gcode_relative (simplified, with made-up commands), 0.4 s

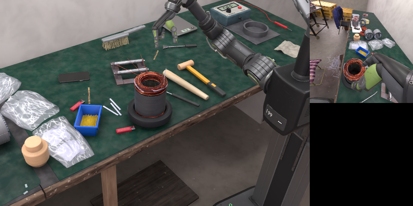R 334 -451 1118, -7 51 -86, 93 -29 -24, 41, tips 16 12 114, 17 88 112, 6 50 70, -12 46 64, -26 44 58. Camera 1015 686 1877, -38 -68 -63, -88 47 3

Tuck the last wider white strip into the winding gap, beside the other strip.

M2
